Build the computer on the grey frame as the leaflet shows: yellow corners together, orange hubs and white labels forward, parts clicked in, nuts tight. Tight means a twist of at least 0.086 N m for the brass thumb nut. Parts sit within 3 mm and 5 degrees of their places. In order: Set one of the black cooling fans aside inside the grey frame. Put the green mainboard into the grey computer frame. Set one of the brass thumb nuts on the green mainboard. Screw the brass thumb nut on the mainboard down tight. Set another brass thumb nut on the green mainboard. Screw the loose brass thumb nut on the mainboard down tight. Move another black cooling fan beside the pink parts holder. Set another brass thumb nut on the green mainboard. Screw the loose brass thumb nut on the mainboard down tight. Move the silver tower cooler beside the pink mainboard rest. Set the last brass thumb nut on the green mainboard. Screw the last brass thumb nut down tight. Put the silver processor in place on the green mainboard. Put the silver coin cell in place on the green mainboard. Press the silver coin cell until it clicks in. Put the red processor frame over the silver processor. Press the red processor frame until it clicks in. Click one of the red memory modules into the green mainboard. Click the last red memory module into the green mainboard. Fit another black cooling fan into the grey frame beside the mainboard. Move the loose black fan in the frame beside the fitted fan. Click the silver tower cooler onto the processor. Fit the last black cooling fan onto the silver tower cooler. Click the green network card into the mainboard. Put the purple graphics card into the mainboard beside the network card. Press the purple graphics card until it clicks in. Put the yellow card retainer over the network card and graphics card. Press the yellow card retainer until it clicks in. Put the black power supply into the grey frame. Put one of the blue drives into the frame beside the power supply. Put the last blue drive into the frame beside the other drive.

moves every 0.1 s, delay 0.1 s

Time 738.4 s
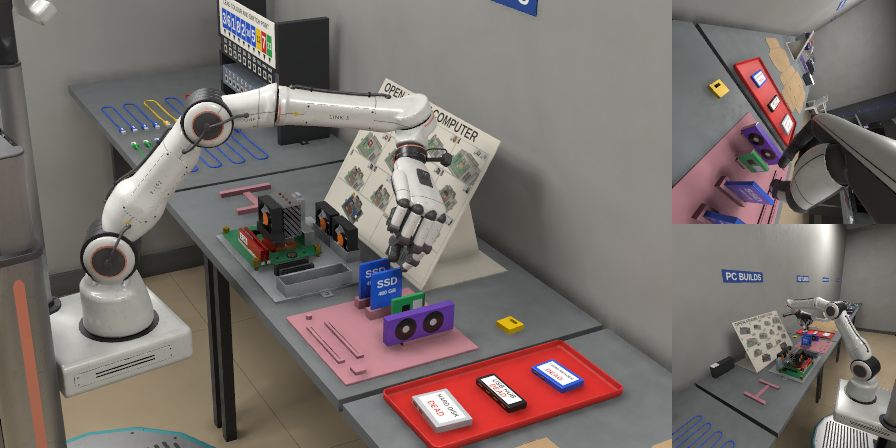C525 R530738715460589478544497410010t521543677i523587677m508562605r486557594l469556585e433677749

R506503492
Rm499500500
hold
hold
Ri501501500
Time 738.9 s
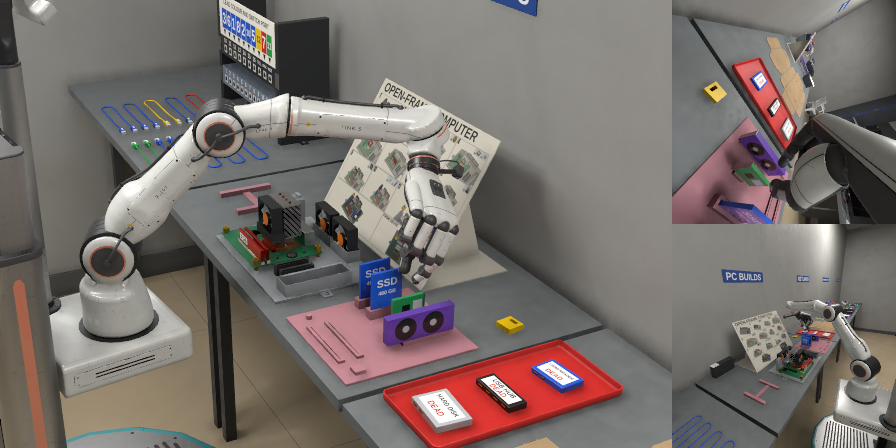C525 R534740711459588476545496411010t522544677i523588678m507562605r486557594l469556585e437680748

hold
Rm499500500
R498499501i501501500
hold
hold
hold
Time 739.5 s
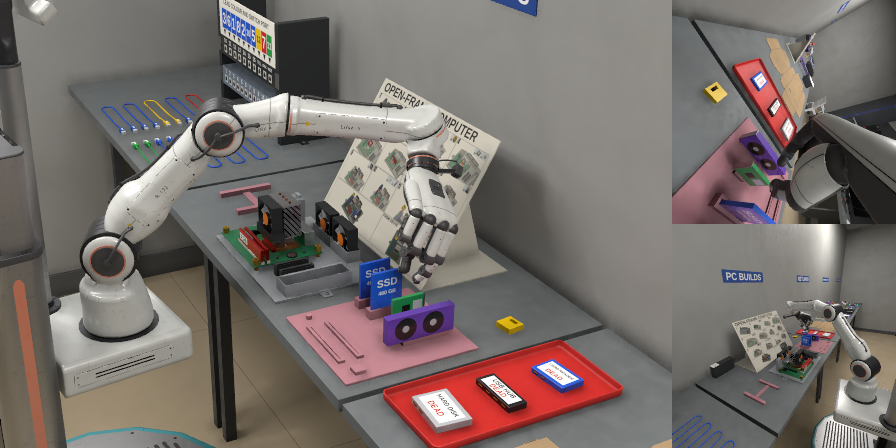C525 R534740711460588476545496411010t522544677i526589678m506562606r486557594l469556585e437680748

R499508499
R499518499
R499526498m499500500
R499527499500500499500i501500500
R498522500
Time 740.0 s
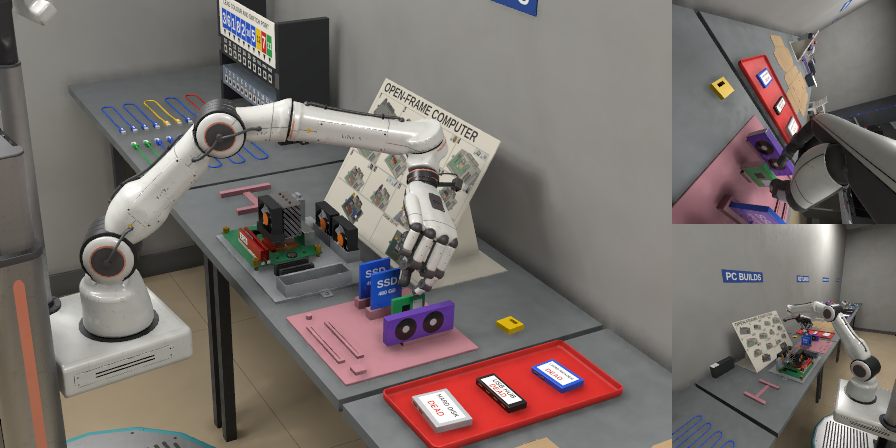C525 R534749711459588476545496411010t522544677i526589678m506562606r486557594l469556585e438681748

R498514500
R499506500
Ri500501500
hold
Rt500503500i499499500
Rt500506500i499498500m499500500
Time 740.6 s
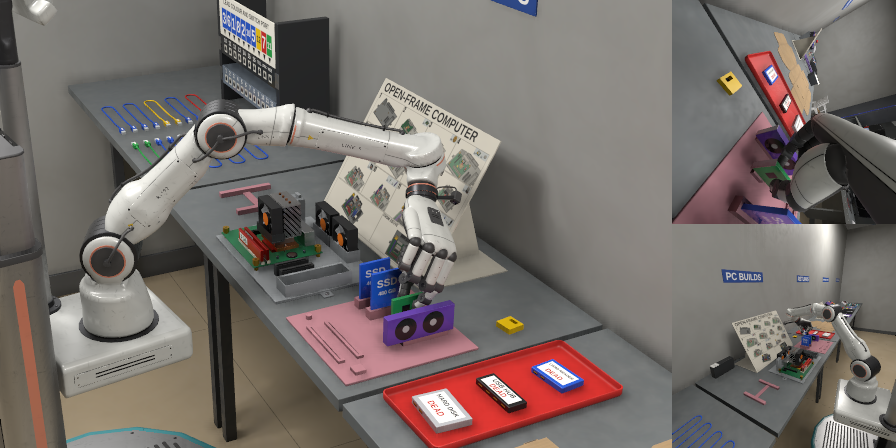C525 R534755711460588476545496411010t522544677i527589678m505562606r486557594l469556585e438681748

Ri500497500
Rt500505500i501496500
Rt500505500m499500500
Rt499505500i500496500
Rt499505500i500496500
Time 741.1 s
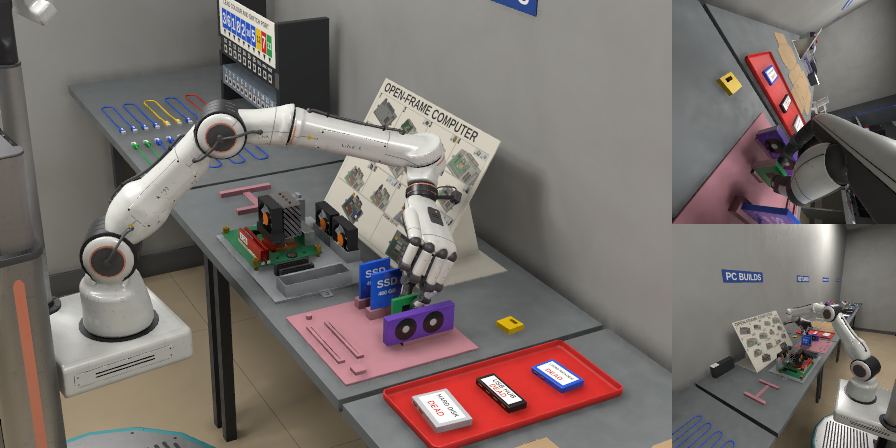C525 R534755711460589476545496411001t522551677i527585678m504562606r486557594l469556585e438681748

Rt500505500i501496500m499500500
Rt500505500i500496500m501500500
Rt501508497i499493497m502500499r500500499
Rt502523490i501477490m502500496r500500496l501500497
Rt505538481i505463481m502499495l501501496
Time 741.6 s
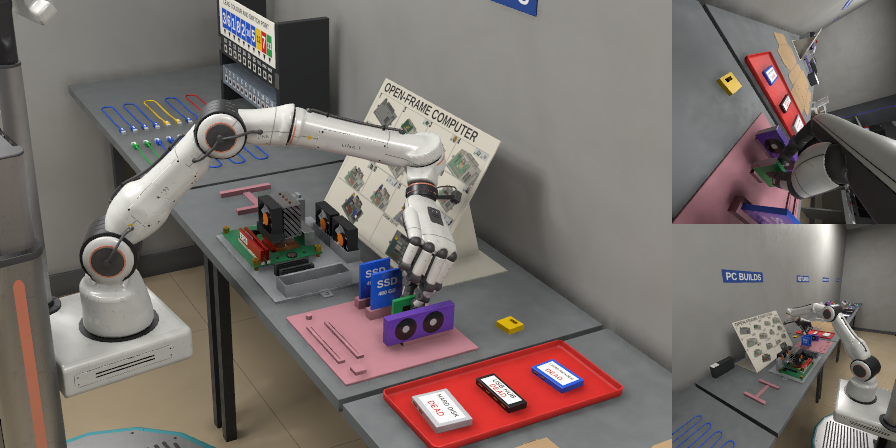C525 R534755711460589476545496411000t521556677i527581679m505562605r486557594l469556585e438681748

Rt506541479i504460479m502500495r500500496
Rt506540480m501500496r500500496l501501496
Ri509461480m501500496r500501496
Rm501500496r500501496l501501497
Rm501500496r500501496l500501497
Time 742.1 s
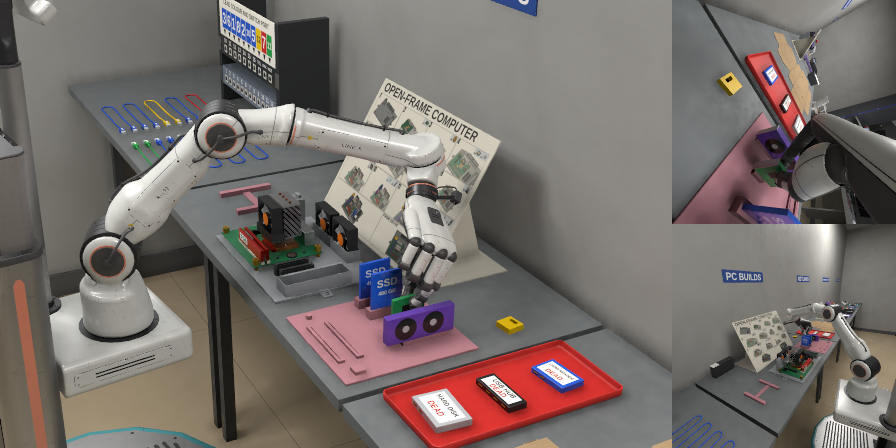C525 R534755711460589476545496411000t518558676i523580677m508562598r486558587l470557578e438681748

R498496500m500500496r500501496l500501497
R498486500i508461480m500500496r500501496l500501497
R499473500m500500496r500501497l500501497
R499457500m500501496r500501497
R498447501
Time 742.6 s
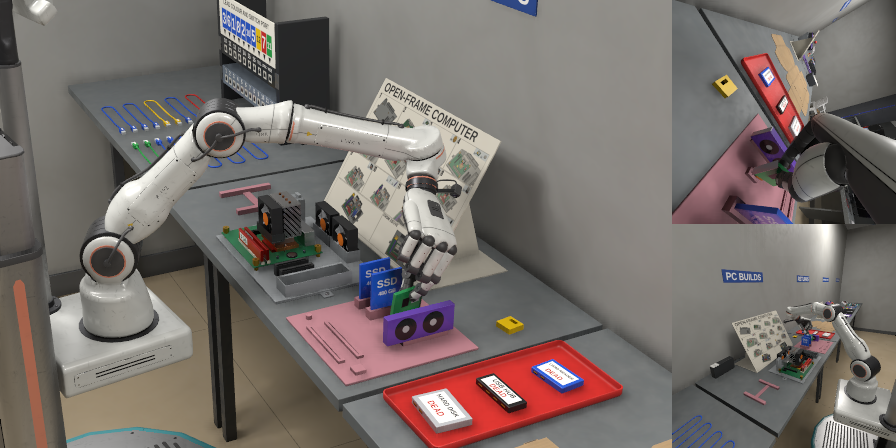C525 R534749711461589476545496411000t516558675i523579677m509563592r486559581l469559574e437680748

R495441503r499502499
R490445507
R477455517
R463472527
R454489533
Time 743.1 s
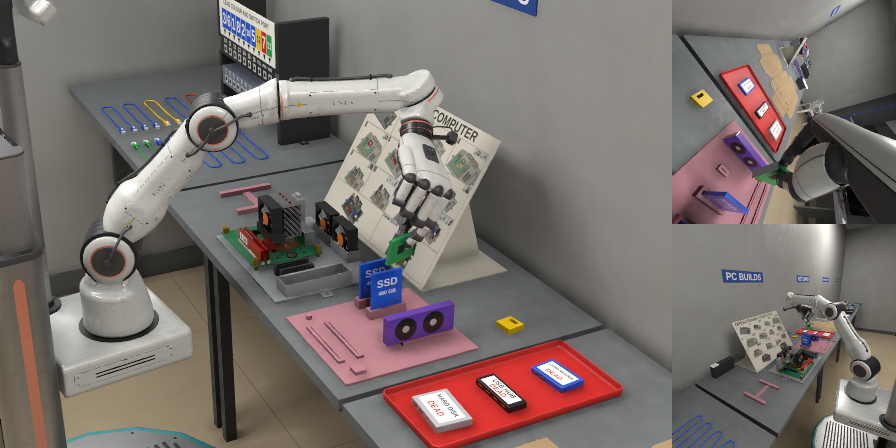C525 R529721714461589476545496411000t515559675i523579677m509564590r486561580l469559572e432676749

R452503534
R451509535500500501500
R451510535t513540481
R450510536
R450510536
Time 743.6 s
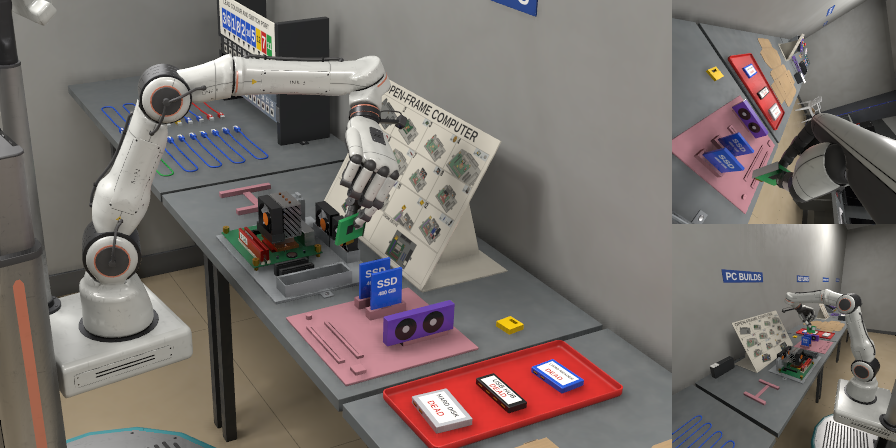C525 R503721733462589475546495411000t515559675i523579677m509564590r486561580l469559572e408663752

R451510535
R452510535
R451510535
R451510536
R451511535500501501500
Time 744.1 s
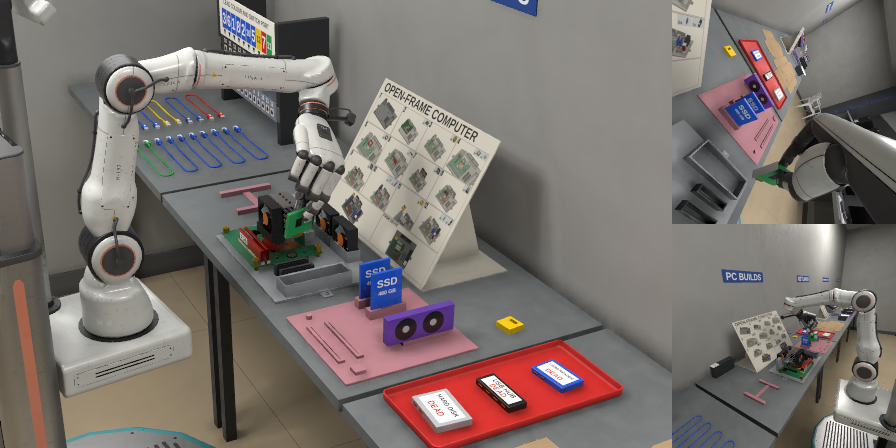C525 R477726752462589475546495411000t515559675i523579677m509564590r486561580l469559572e390658750

R451511535
R451510535
R451510535
R452510534t514540480
R452510535
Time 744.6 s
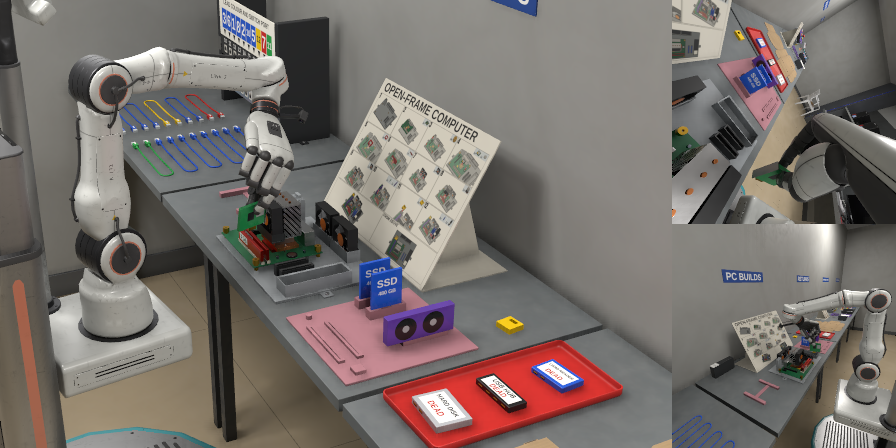C525 R450732771463589475546494411000t515559675i523579677m509564590r486561580l469559572e380657746

R452510535
R452511536
R457511539
R468512542500501502500
R497511542
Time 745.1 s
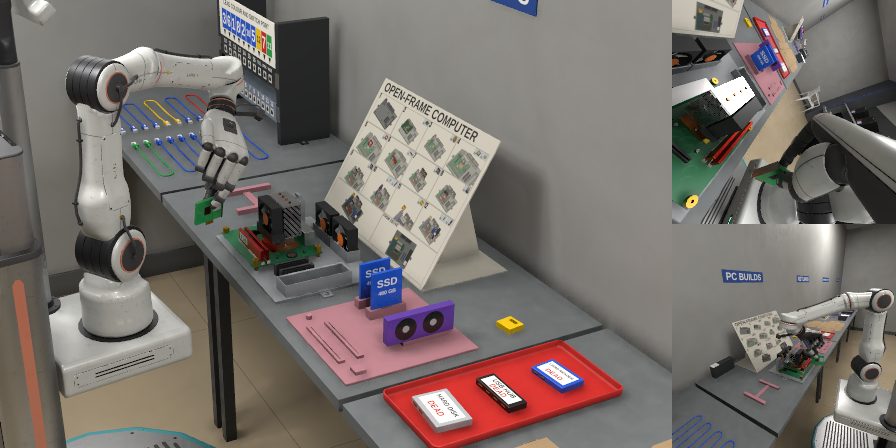C525 R425737791463589475546494411000t515559675i523579677m509564590r486561580l469559572e380657748

R526510540
R545508534
R552507528
R554506525
R554506524
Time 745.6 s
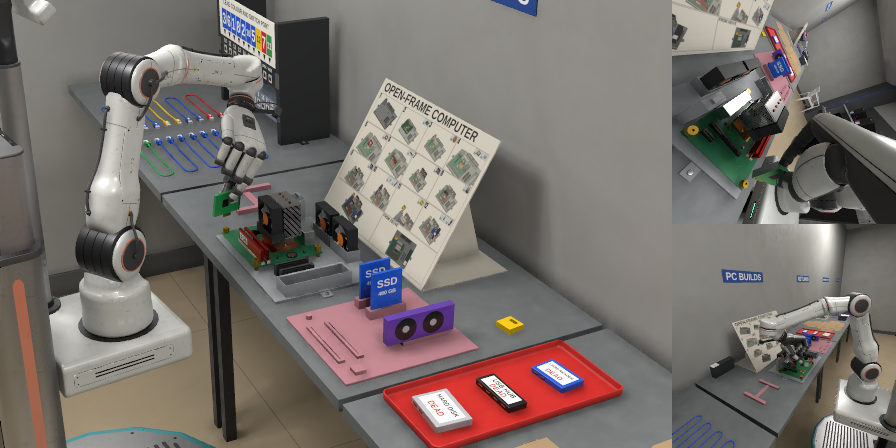C525 R438742812461588474545494411000t515559675i523579677m509564590r486561580l469559572e392662769

R547505521501500499500
R539504518
R525507511
R512509505t515540480
R503506501
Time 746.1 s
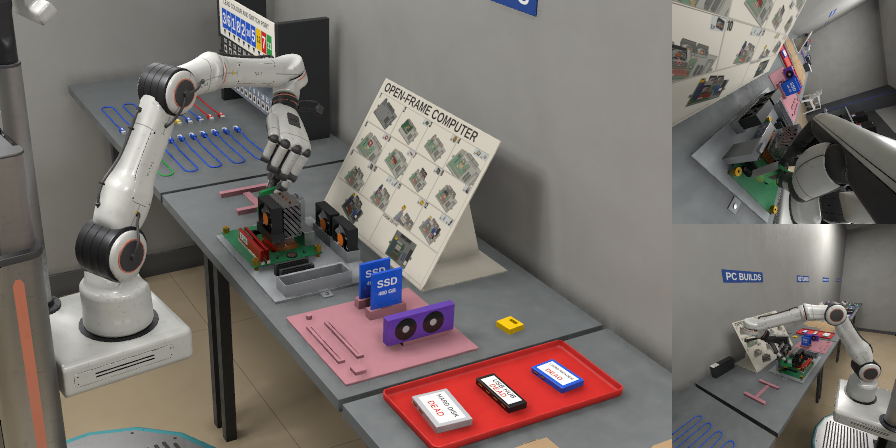C525 R460745823460588474545494411000t515559675i523579677m509564590r486561580l469559572e407672784

hold
R500499499
hold
hold
hold
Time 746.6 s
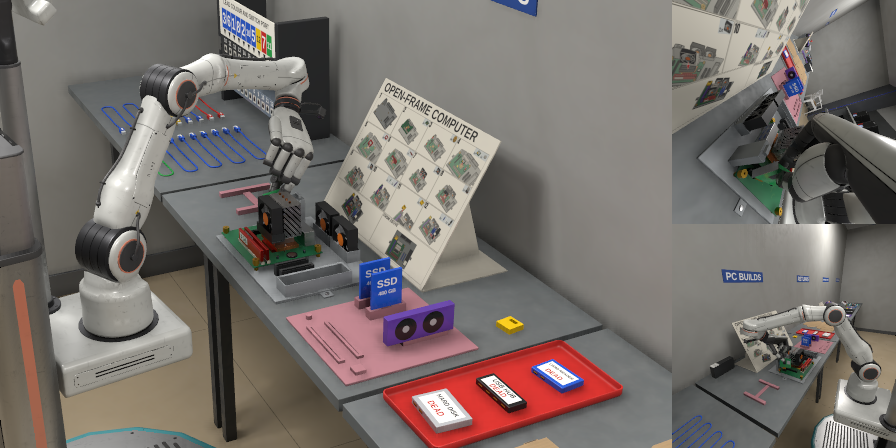C525 R461747823461589475545494411000t516559675i523579677m509564590r486561580l469559572e407673785

R500499498
R500499497
R500499497
hold
hold
R500500499498505498500
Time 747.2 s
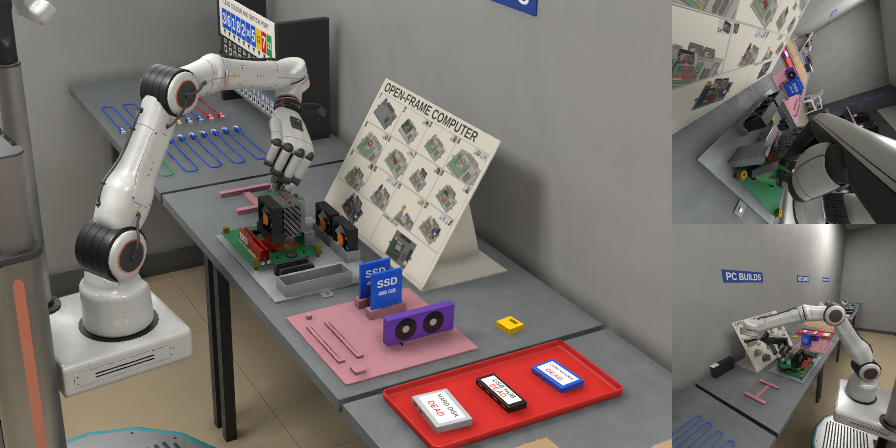C525 R462747823461589475545494411000t516559675i523579677m509564590r486561580l469559572e407672785

R500500499496510496500
R500501498497508496500
R500501498499504498500
hold
Rt516540480i507462480
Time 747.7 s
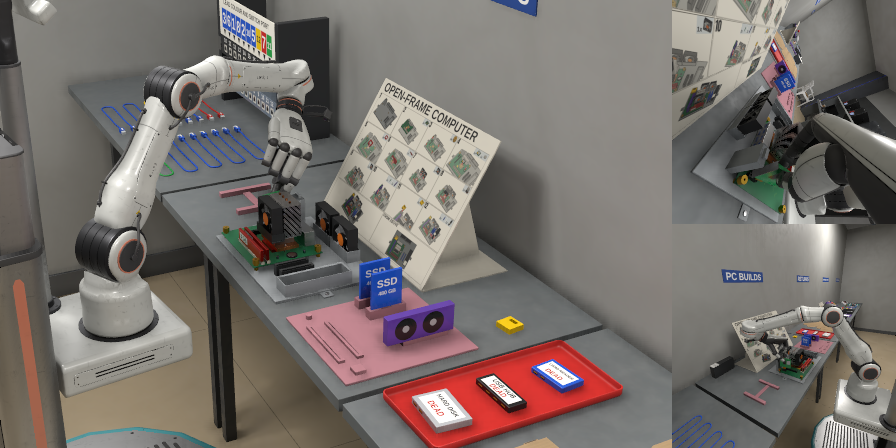C525 R462747823463590475535489407000t516559675i523579677m509564590r486561580l469559573e409674786

hold
hold
hold
R499500499e500497501
Re501494501
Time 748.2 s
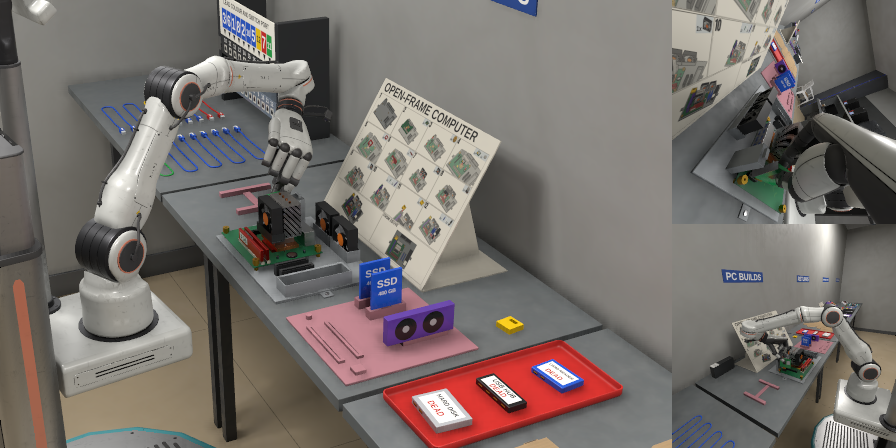C525 R462748823463590475535489407000t516559675i524579677m509564590r486561580l469559572e409674786

Re501491502
Re501489502
Re502487502
Re502485503
R500499498e502484503
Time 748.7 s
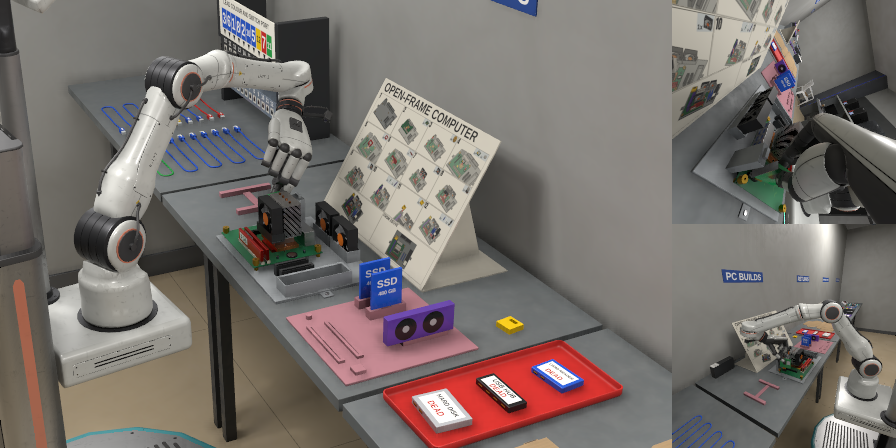C525 R462748823463589475535489407000t516559675i524579677m509564590r486561580l469559572e409669787

Re502484503
Re502484504
Re503484504
Re503484504
Re503484504
